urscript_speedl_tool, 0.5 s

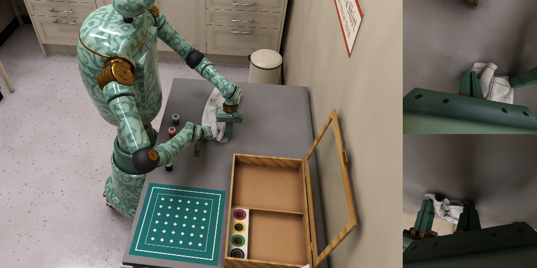R 1 1242 1181, 26 75 62, -94 35 -3, 2. L 110 1242 1187, -5 94 -34, -100 -4 3, 2. Base. Camera 1261, -1 72 69, 100 1 0

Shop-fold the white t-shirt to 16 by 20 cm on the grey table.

speedl(in_tool([-0.048, -0.009, -0.028, 0.02, 0.08, 0.06]), a=5) # right
rq_move(248) # right
speedl(in_tool([0.002, -0.004, -0.053, 0.01, 0.09, 0.07]), a=5) # left
rq_move(251) # left
set_base([0.000, 0.000, 0.000])
